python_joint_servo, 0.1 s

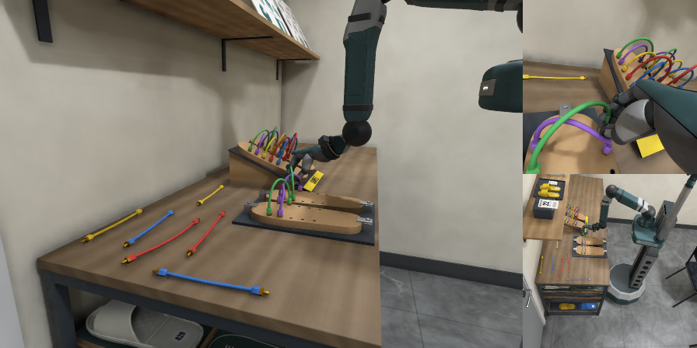R joints 5 67 115 -55 33, 586 -11 57, 36 30 -88, 84 -51 17, 3, tips 16 38 124, 24 56 125, 6 56 126. Torso joints 788. Base. Camera 219 822 307, 48 -84 -25, -87 -50 1
arm.servo_j([0.081, 1.164, 2.012, -0.958, 0.583])
arm.gripper.move(0.003)
arm.move_thumb(0.016, 0.038, 0.124)
arm.move_index(0.024, 0.056, 0.125)
arm.move_middle(0.006, 0.056, 0.126)
torso.move(0.788)
base.move(0.000, 0.000, 0.000)

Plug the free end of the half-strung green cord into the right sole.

arm.servo_j([0.081, 1.156, 2.019, -0.958, 0.582])
arm.gripper.move(0.000)
arm.move_thumb(0.017, 0.053, 0.119)
arm.move_index(0.023, 0.050, 0.123)
arm.move_middle(0.006, 0.047, 0.122)
